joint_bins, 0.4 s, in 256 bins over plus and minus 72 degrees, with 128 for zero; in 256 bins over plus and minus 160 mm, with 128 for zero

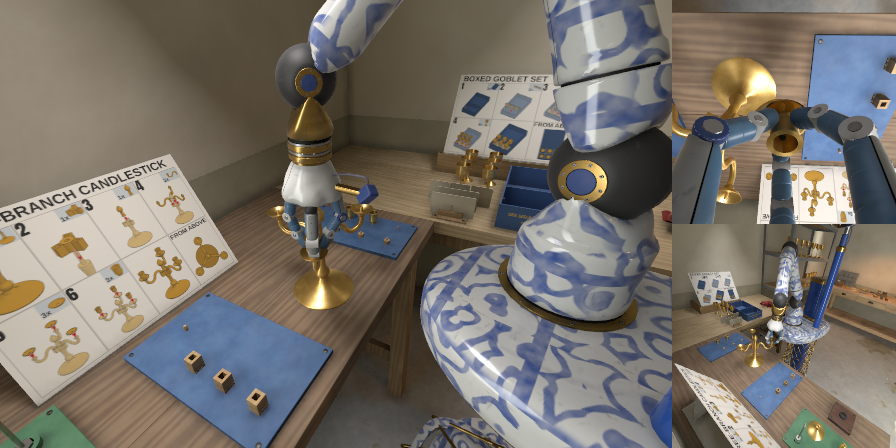R joints 20 18 53 126 -26 42 -20, 386 152 986, 6 -2 -100, 33 94 1, 17, tips 0 -14 145, 13 7 144, -19 8 147. Torso joints 572. Base. Camera 65 452 1274, 58 -64 -50, -76 -65 -5

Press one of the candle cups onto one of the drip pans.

129 127 129 127 129 129 127 7 128 114 136 144 136 139 107 137 142 128 128 128 128
